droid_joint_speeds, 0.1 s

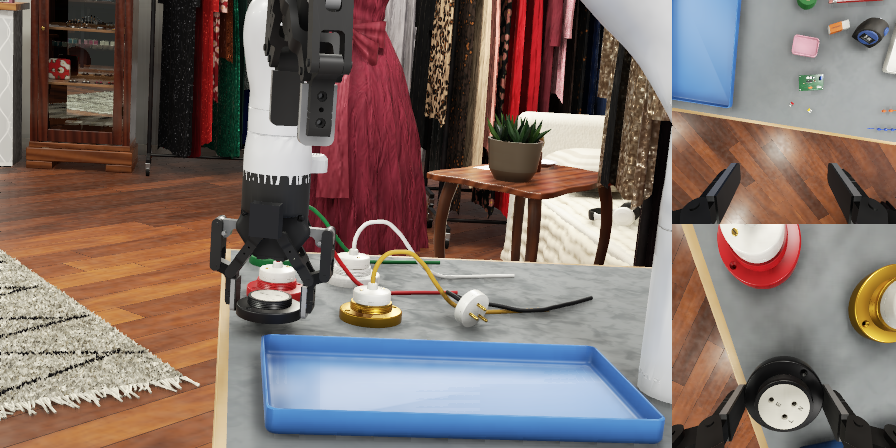R joints -30 41 1 105 -1 34 -83, 452 -557 36, 0 0 -100, -92 40 0, 74. L joints 41 49 0 32 0 99 139, 537 -82 299, 0 0 -100, 0 100 0, 85. Camera 695 615 380, -25 -94 -21, -97 25 7

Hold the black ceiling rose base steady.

[-0.26, -0.04, -0.37, 0.15, 0.43, -0.11, 0.95, 0.25, 0.00, 0.00, 0.00, 0.00, 0.00, 0.00, 0.00, 0.00]
